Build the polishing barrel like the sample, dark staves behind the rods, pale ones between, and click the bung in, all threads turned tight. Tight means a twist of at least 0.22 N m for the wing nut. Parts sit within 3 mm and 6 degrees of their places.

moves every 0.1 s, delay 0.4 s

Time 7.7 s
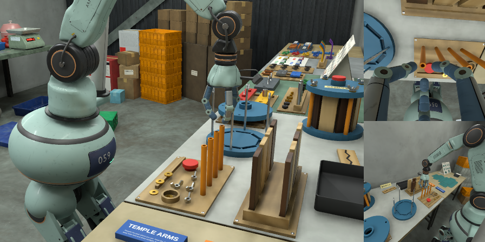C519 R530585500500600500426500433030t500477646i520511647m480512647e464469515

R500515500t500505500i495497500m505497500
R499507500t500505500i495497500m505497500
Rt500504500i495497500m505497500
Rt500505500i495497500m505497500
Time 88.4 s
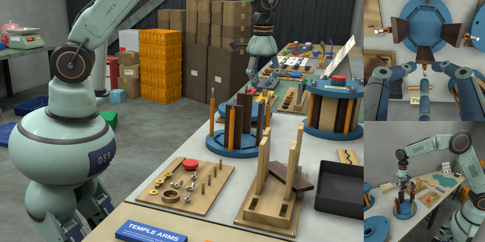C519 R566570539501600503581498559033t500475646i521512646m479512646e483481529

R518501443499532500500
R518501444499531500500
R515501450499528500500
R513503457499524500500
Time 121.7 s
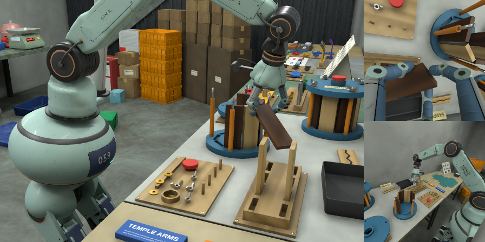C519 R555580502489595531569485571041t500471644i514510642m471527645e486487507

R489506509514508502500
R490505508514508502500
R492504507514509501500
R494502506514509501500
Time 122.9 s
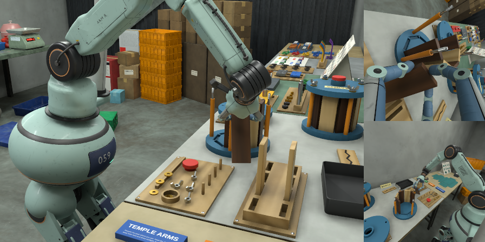C519 R543586515507554584588458520039t500470644i510507639m471527645e485493492

R502498492511513498500t499533483i486491488m535461473
R503498490510513498500t499533483i482488484
R502498489509514497500i487491488m534460472
R502499487509515497500t499533483i506504505m533456470
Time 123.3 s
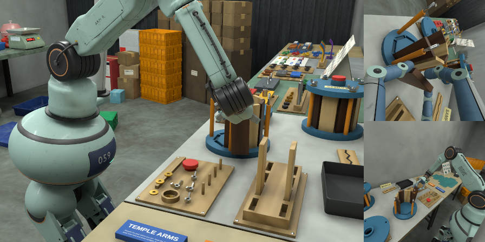C519 R544585513524539589589454496038t500470644i510507640m471527645e483494488

R502499485509515498500
R502500483508515498500t499533483i505503504m532456472
R501500481507515497500i488492490m534460473
R500500480506516497500i486491488
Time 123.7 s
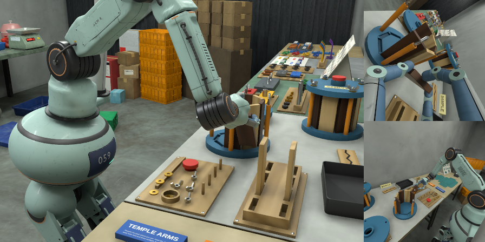C519 R546584509543525587584453472032t500470644i502502634m471527645e482496484

R500501480505515498500t499533483i500500499m532456472
R500501487503510499500t499533482i505504503m533456470
Rt499533482m532456471
R500500500t499533482i500501500
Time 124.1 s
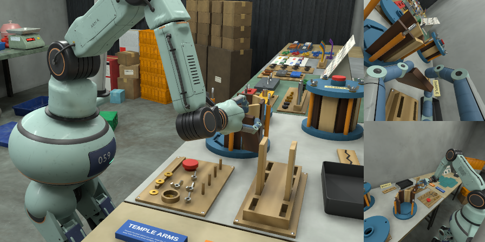C519 R547583502560514579575455451035t500470644i506504637m471527645e481497480

Rt500533483i488492490m534460472
hold
Rt499533483i501500501m532456471
Rt499533483i505503504m533455470
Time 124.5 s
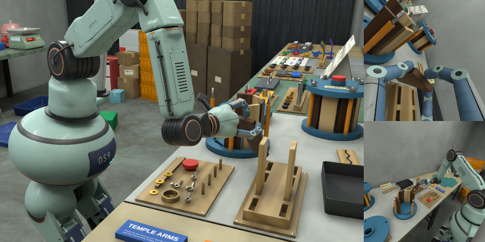C519 R547584496572510569565456438036t500470644i507506637m471527645e479498478

R500499501t499533483i503503503m532456471
Rt499533483i499500500
Ri488492490m534460472
R500500500501500500500
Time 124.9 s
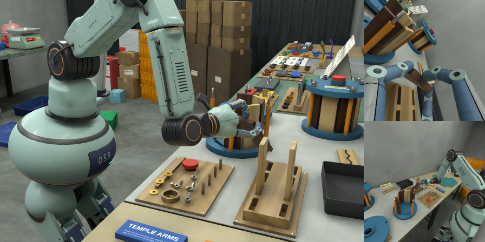C519 R547584496572510569566456438033t500470645i503503634m471527645e479498478

Rt499533483i501500500m532456471
Rt499533483i504503503m533455470
Rt499533483i503502502m532456471
R500499500498500501500t499533483i499500499
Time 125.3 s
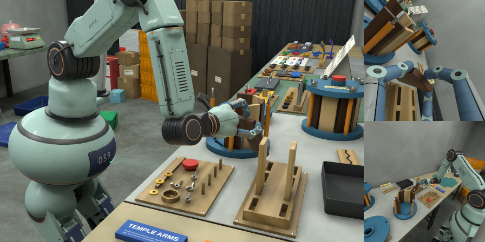C519 R547583496572510569566456438034t500470644i504504636m471527645e479498478

R500498501496500503500i489492490m534459472
R501496502494500506500
R501494502491500509500t499533483i500500501m532456471
R501493502489499511500t499533483i503503503
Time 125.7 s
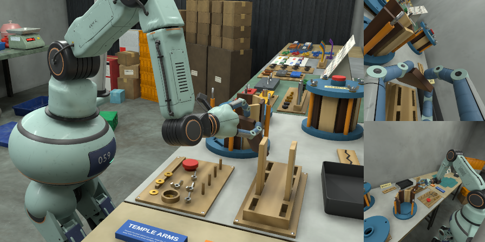C519 R547583496571509569566457438035t500470645i506505637m471527645e479498478

R502493502489499511500
R502494501489500511500t499533483i499500499
R502494502489500511500i490492491m534459472
R501496502489500511500
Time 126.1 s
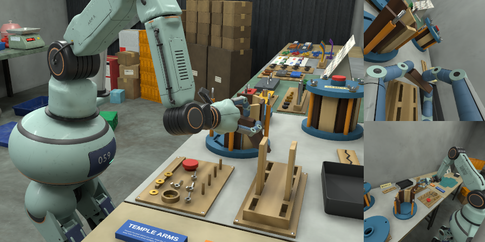C519 R547582497570524567570457443034t500470645i504504635m471526645e475488484

R502499502489500511500i500501500m532456471
R502502502488500511500t499533483i503503502m532455470
R502504502488500511500
R502506502489500511500i499500499m532456471
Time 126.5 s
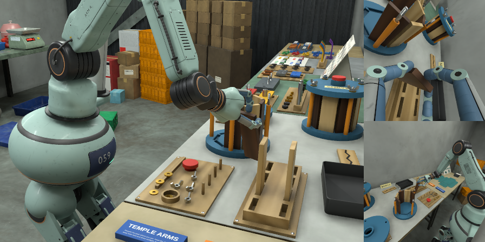C519 R548580497564546562577461450033t500470645i503503634m471527645e470479492

R502508502490500510500i490492492m534459472
R502507501492500507500
R501505501495500505500i500500501m532456471
hold
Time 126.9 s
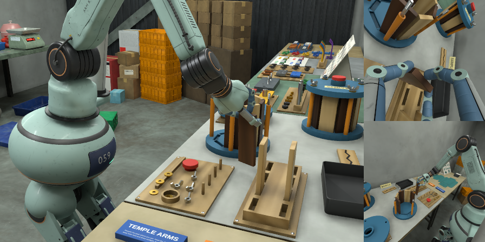C519 R548581498556563554582465455035t500470645i505505636m471527645e468476498

R500500500499500501500
Ri498500499
hold
hold
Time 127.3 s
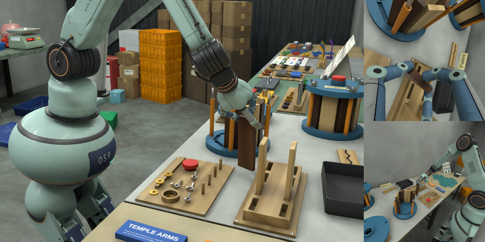C519 R549585498548575546586470459033t500470645i502503634m471526645e468475501

hold
Ri497500498m532455471
R499501500
hold
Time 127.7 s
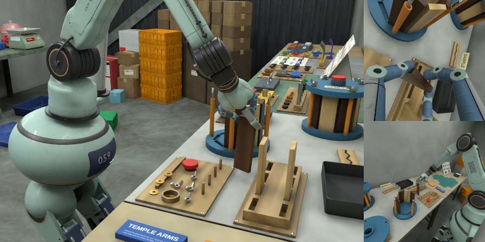C519 R549585498547576545586470459034t500470645i504504636m471526645e468475501

hold
hold
R500502499501500499500
R500504498502500498500
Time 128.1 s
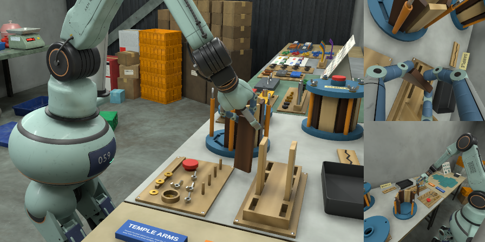C519 R549585498547576545586470459034t500470645i503505635m471526645e468475501

R501507497503500497500t500532484i497500498
R501507498503500496500
R500507499
R500506499501500499500
R500505499
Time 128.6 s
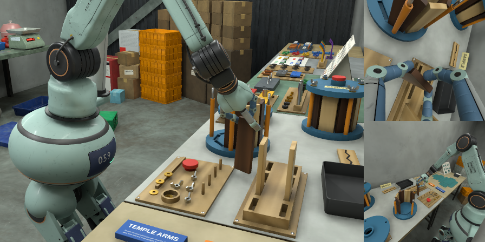C519 R549586498548574546586470459034t500470645i503505635m471526645e469475500

R500504500i496500497m531455471
hold
hold
hold
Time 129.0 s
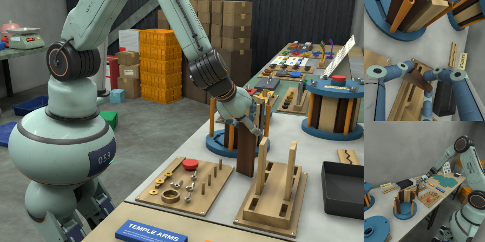C519 R549589497551571549585468458034t500470645i503505635m471526645e471478497

Rt500517494i498500499m524473487
Rt500499500i500499500m501500500
Rt500498500i502501500m498501500
Rt500497500i503502501m496501500
Rt500490501i518510506m490502501
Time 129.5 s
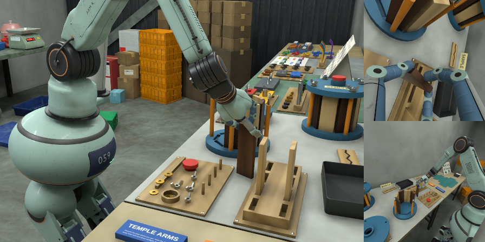C519 R549590497551571549585468458035t500470645i503506635m471526645e471478497

Rt500477501i534517510m480507501
Rt500481501i534516509m481503501
Rt500490500i525512505m491498500
Ri513506502m501494500
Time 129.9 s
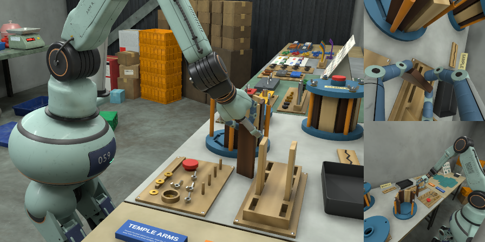C519 R549590497551571549585468458041t500466645i505507635m468529645e471478497

Ri507503501
Rm503497500
hold
hold
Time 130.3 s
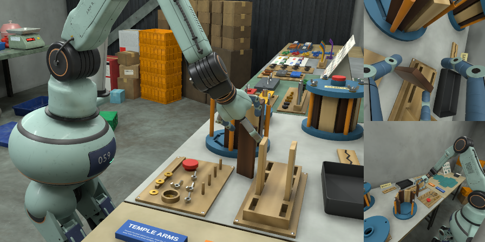C519 R549590497551571549585468458090t500447646i541524646m450531647e471478497

hold
hold
hold
hold
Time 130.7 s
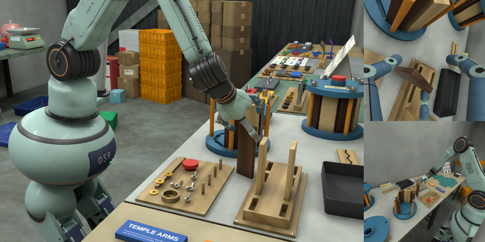C519 R549590497551571549585468458090t500447646i545526647m454527647e471478497

hold
hold
hold
hold
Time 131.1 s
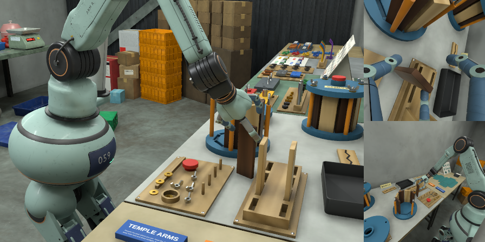C519 R549590497551571549585468458090t500447646i545526647m454527647e471478497

R502496497
R504489496
R503479497
R501472499499499500500t500507501i495497500m505497500
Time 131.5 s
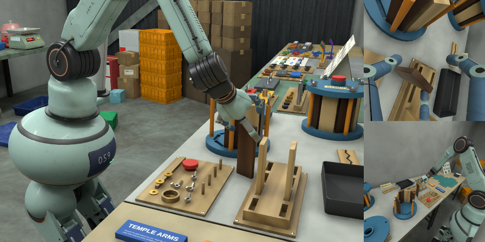C519 R549590497551571549585468458090t500447646i545526647m454527647e471478497

R500475500496497500500t500513501i490494500m510494500
R500483500491493500500t500512500i490494500m510494500
R500492499485487501500t500512500i490494500m510494500
R500499500480483502500t500512500i490494500m510494500
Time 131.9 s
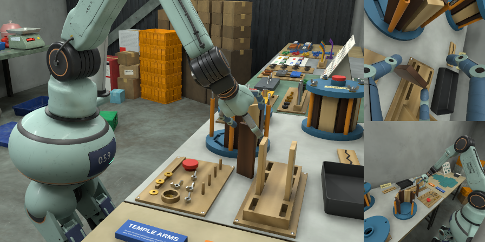C519 R550585496551571549585468458090t500447646i545526647m454527647e470477498

R500502500477479503500t500512500i489494500m510494500
R500502500477477504500i489494500m511494500
R500502499478475506500t500506500i495497500m506497500
R500502500479475507500t500504500i496497500m505497500
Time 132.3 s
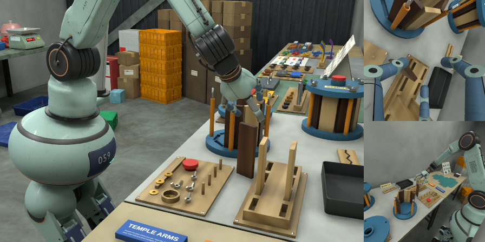C519 R550577496546577544589464472065t500461647i535520647m464521647e465472503

R500503500480474508500t500504499i495497499m504497499
R500503500481473509500t500511496i486492494m514492494
R499503500484474510500t500500501i499500500m501499500
R499503499487477510500t500497501
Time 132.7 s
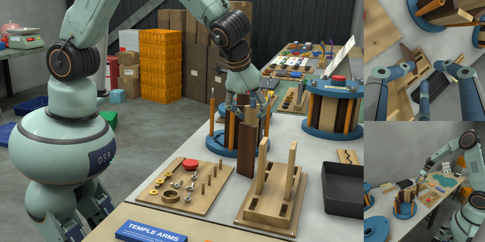C519 R549579495529592528593466515039t500473647i524514647m476514647e467472507

R500502499490483508500
R500501500494489505500
hold
R499500500499499501500
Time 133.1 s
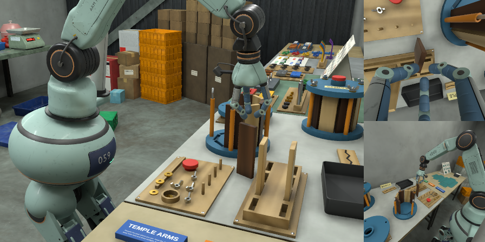C519 R549580495507600507579490560024t500479646i516509645m483510645e473475511

hold
hold
R500501500
R501506502501499500500
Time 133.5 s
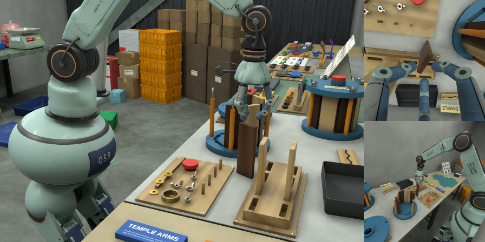C519 R548580495500600500571500571033t500475646i521512647m479512646e475476512

R502512503
R502520503
R501525502t500505500i496497500m504498500
R500522501500500499500
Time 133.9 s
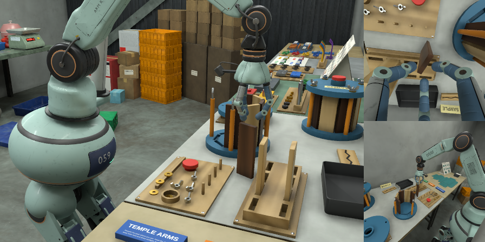C519 R548581495500600500571501571033t500475646i521512647m479512646e475476512

R500515501t500505500i496497500m504498500
R500507500t500505500i495498500m504498500
Rt500505500i495498500m504498500
Rt500505500i495498500m504498500
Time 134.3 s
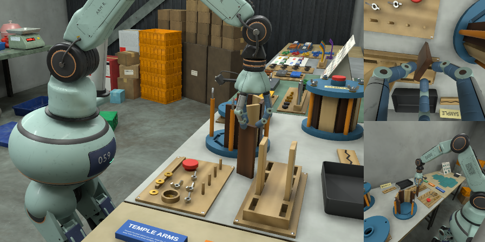C519 R549590496499600500570500571029t500478647i519511647m480511647e479479512

Rt500499500i500499500m504497500
Rm505497500
Rm505496499
Rt500510496i489493495m509494495
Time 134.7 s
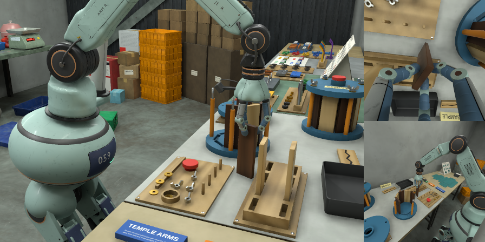C519 R549592496500600500570499571018t500483647i514509647m485509647e480480512

Rt500525487i472484481m523486482
R500499500t500536476i462478464m534479466
R500494500t500537472i468477464m532477464
R500487500t500536473i467477462m533477462
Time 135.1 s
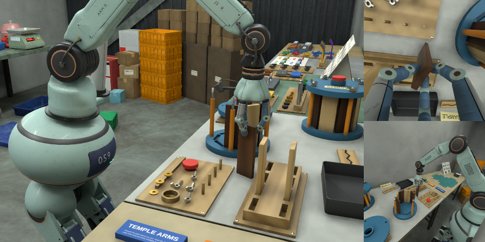C519 R549592496500600500570499571016t500481647i514508647m489507647e480480512

R500480500t500535474i468477463m533477463
R500473500
R500465500
R500457500
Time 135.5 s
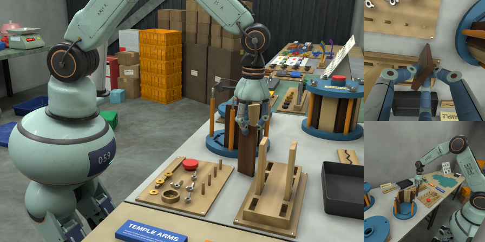C519 R549591496500600500570500571005t500486646i504507643m495507644e479479512

R500449502500499501500
R500441504500497501500
R499437509500491500500
R496441516500485500500
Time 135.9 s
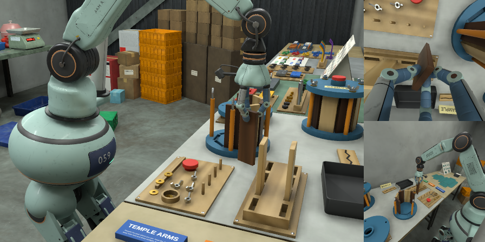C519 R549578496501600500570499571005t500486645i504507643m495507644e473474513

R493450526501476501500
R491463536501468501500
R490478545501460500500
R487489552501452500500
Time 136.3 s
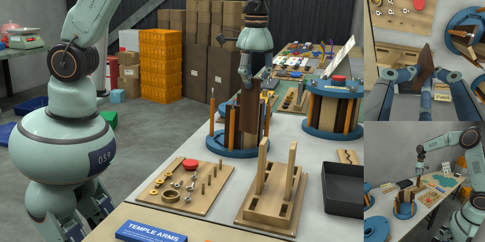C519 R548552499500600500563500578005t500486645i504507643m495507644e465469516

R486496555501449501500
R486499556501449501500
R486502556502449501500
R486505555502450500500
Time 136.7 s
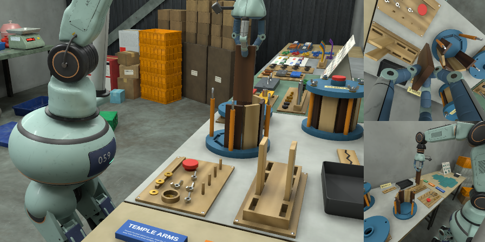C519 R544538516500600501516499599005t500486645i504507643m495507644e458465522

R487515548502456500500
R489528540502462500500
R493543530502471500500
R495554521501480500500
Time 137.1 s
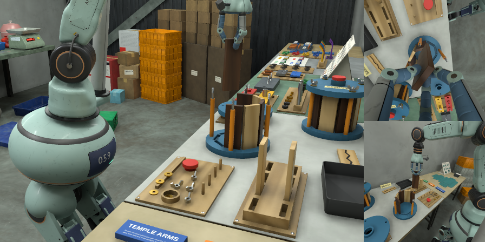C519 R539538537498600500450499587005t500486645i504507643m495507644e455463526

R497560513501489500500
R498561506501495500500
R499555501
R499546500
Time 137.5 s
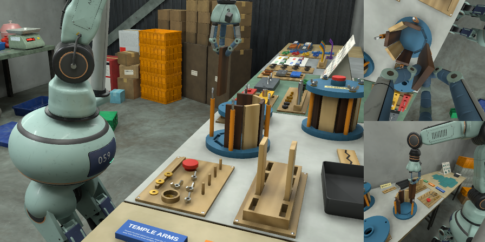C519 R534550555498600501411498546005t500486645i504507643m495507644e455464530

R499531500
R500519500
R500509500
hold
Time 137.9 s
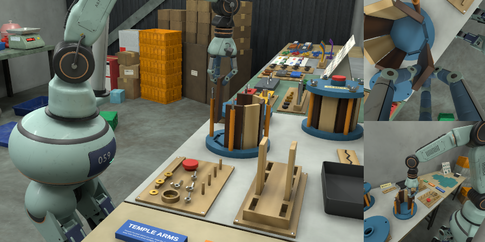C519 R533578559497600501407497536005t500486645i504507643m495507644e467469534

Rt500534475
hold
hold
hold
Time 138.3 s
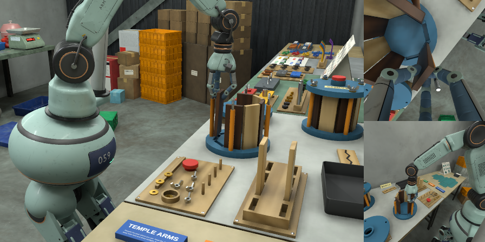C519 R533585559498600502407497536005t500486645i504507643m495507644e469471535

R499503499500499499500
R498506499500498499500
R498507499
R499507500
R500506500
R500505500
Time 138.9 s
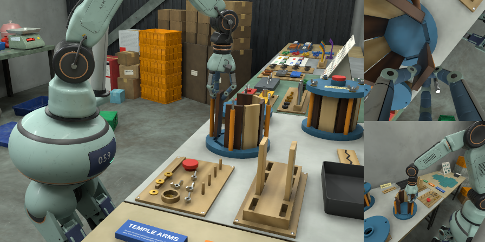C519 R533587558499600502406498535005t500486645i504507643m495507644e469471535

R500505500
R500505500
hold
hold
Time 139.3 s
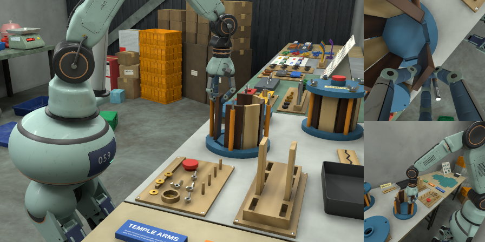C519 R533589558499600501406498535005t500486645i504507643m495507644e470472535

hold
Rt500519489i481486484m520486484
Rt500499500i499500500m501500500
Rt500498500i502501500m498501500
Rt500496500i503502500m497502500
R500501500t500493500i509504501m491504501
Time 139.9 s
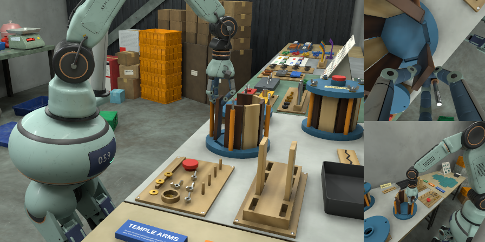C519 R533591558499600501406498535005t500486645i504507643m495507644e471472535

Rt500491500i511503501m490503501
Rt500495501i511502502m490502502
Rt500499500
Rt500501500i504501501m496501501
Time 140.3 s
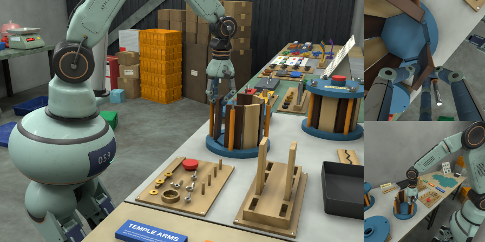C519 R533591558499600501406498535013t500482646i507509644m492509644e471472535

Rt500501500
hold
hold
R500493500
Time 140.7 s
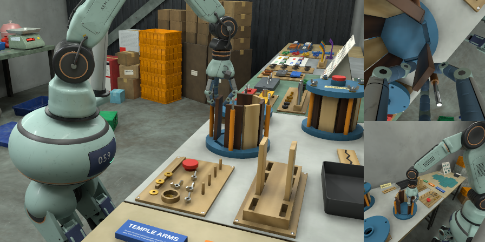C519 R533591558499600501406498535030t500476646i519512646m481512646e471472535

R500484499
R501470497500502500500
R502460494500506500500t500499500i501500500m499500500
R503461486499513500500
R505468476499522500500
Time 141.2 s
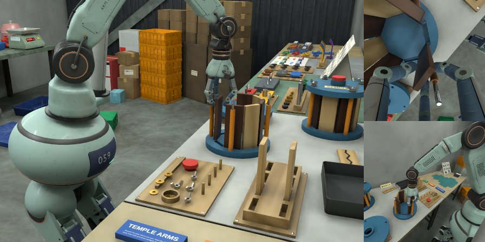C519 R533590558499600501406498535031t500476646i520512646m480512646e470472535

R507482464499533500500
R509493455499541500500
R510499449499547501500
R511501447499549501500
